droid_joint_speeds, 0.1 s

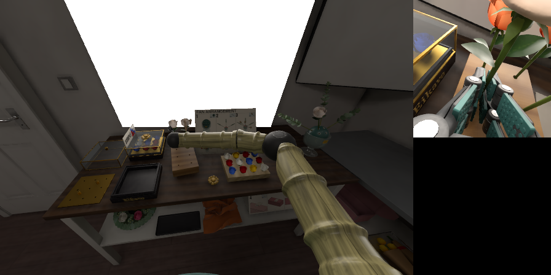R joints 92 0 78 82 33 56 -96, 879 350 868, 78 34 -52, 40 -92 -1, 4. Torso joints 529. Base. Camera 138 14 1397, 82 13 -55, 16 -99 0

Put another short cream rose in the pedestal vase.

[0.07, 0.01, 0.01, 0.02, 0.07, 0.02, -0.02, 1.00, 0.001, 0.000, 0.000, 0.00]
